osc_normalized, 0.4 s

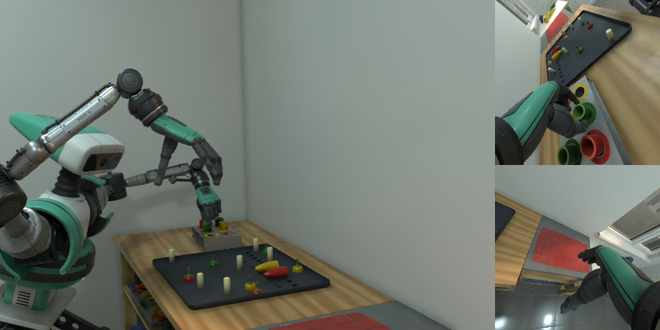R 458 -382 392, 0 0 -100, 100 0 0, 96, tips 15 -12 123, 21 106 124, 4 106 125, -13 107 122, -28 104 102. L 451 565 75, 8 3 -100, -35 94 1, 24, tips 15 -20 124, 15 -74 125, 7 -43 74, -10 -40 66, -22 -40 59. Base. Camera 551 -1578 579, 3 99 -13, 100 -3 -3

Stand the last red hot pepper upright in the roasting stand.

[0.000, 0.000, 0.000, 0.000, 0.000, 0.000, -1.00, 0.000, 0.000, 0.000, 0.000, 0.000, 0.000, 0.000, 0.000, 0.000, 0.000, 0.000, 0.000, 0.000, 0.000, 0.000, 0.008, -0.010, 0.098, 0.000, 0.000, 0.000, 0.47, -0.001, 0.012, 0.000, 0.000, -0.014, 0.000, 0.000, 0.000, 0.000, 0.000, 0.000, 0.000, 0.000, 0.000, 0.000, 0.000, 0.000, 0.000]
